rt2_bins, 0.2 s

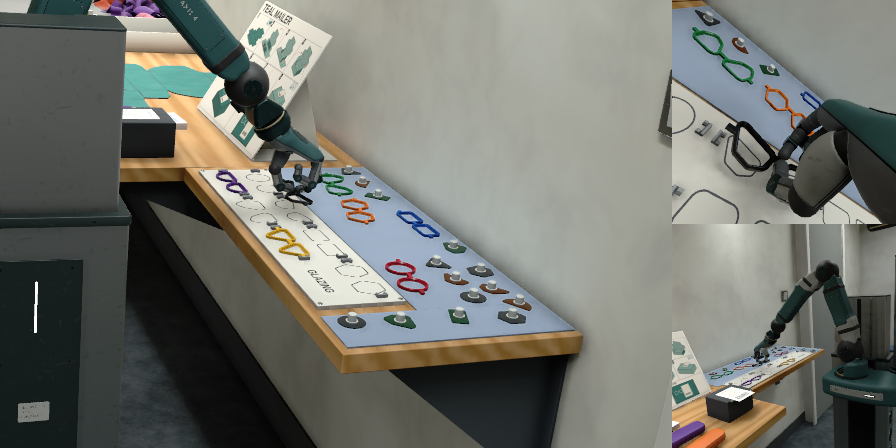R 87 -477 34, 6 0 -100, -7 -100 -1, 0, tips 18 36 107, 19 53 108, 7 45 63. Base. Camera -1700 187 653, 87 -36 -33, -35 -93 11

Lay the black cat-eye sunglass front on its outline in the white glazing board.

0 128 126 126 128 130 130 255 128 128 128 128 128 128 128 128 128 128 128 128
